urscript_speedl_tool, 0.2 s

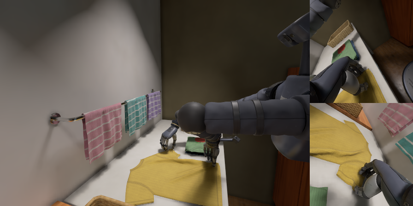R 85 463 932, 0 100 0, -81 0 -58, 37, tips 15 21 124, 21 73 125, 4 73 125, -12 74 122, -28 75 109. L 305 467 773, 0 100 0, -32 0 -95, 35, tips 15 -22 124, 21 -72 126, 4 -72 125, -12 -72 121, -28 -74 109. Base. Camera 492, 0 18 98, 100 3 0

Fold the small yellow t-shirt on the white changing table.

speedl(in_tool([0.000, -0.001, 0.048, 0.00, 0.00, 0.00]), a=5) # right
rq_move(157) # right
set_thumb([0.000, 0.000, 0.000]) # right
set_index([0.000, 0.000, 0.000]) # right
set_middle([0.000, 0.000, 0.000]) # right
set_ring([0.000, 0.000, 0.000]) # right
set_little([0.000, 0.000, 0.000]) # right
speedl(in_tool([0.000, 0.000, 0.034, 0.00, 0.00, -0.01]), a=5) # left
rq_move(162) # left
set_thumb([0.000, 0.000, 0.000]) # left
set_index([0.000, 0.000, 0.000]) # left
set_middle([0.000, 0.000, 0.000]) # left
set_ring([0.000, 0.000, 0.000]) # left
set_little([0.000, 0.000, 0.000]) # left
set_base([0.000, 0.000, 0.00])
